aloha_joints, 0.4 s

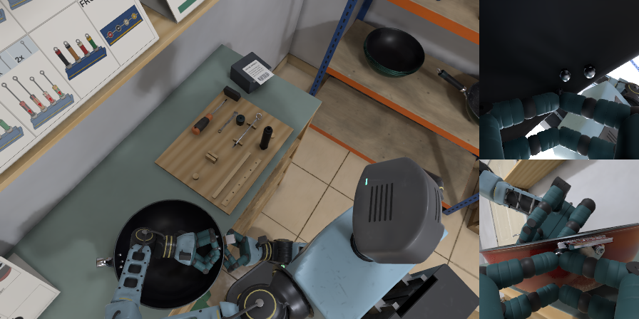R joints -26 -5 -42 88 136 -39 -58, 273 190 61, 50 81 31, 87 -47 -16, 0, tips 19 -8 109, 19 8 109, -19 6 111, -19 -7 112. L joints 68 70 -105 101 -28 85 -76, 259 188 94, -61 -76 -21, 48 -57 67, 0, tips 19 7 110, 19 -7 109, -19 -5 108, -19 5 108. Torso joints 726. Base. Camera 105 348 1090, 32 -34 -88, -60 -80 9
[1.182, 1.225, -1.830, 1.770, -0.482, 1.479, -1.325, 0.00, 0.019, 0.007, 0.110, 0.019, -0.007, 0.109, -0.019, -0.005, 0.108, -0.019, 0.005, 0.108, -0.461, -0.085, -0.727, 1.543, 2.378, -0.672, -1.015, 0.00, 0.019, -0.008, 0.109, 0.019, 0.008, 0.109, -0.019, 0.006, 0.111, -0.019, -0.007, 0.112, 0.726, 0.000, 0.000, 0.000]

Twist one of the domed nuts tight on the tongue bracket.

[1.184, 1.214, -1.832, 1.762, -0.494, 1.491, -1.372, 0.00, 0.019, -0.004, 0.100, 0.019, 0.008, 0.097, -0.019, 0.008, 0.096, -0.019, -0.008, 0.096, -0.460, -0.084, -0.729, 1.545, 2.376, -0.669, -1.013, 0.00, 0.019, -0.004, 0.106, 0.019, 0.002, 0.105, -0.019, 0.004, 0.109, -0.019, -0.004, 0.111, 0.726, 0.000, 0.000, 0.000]
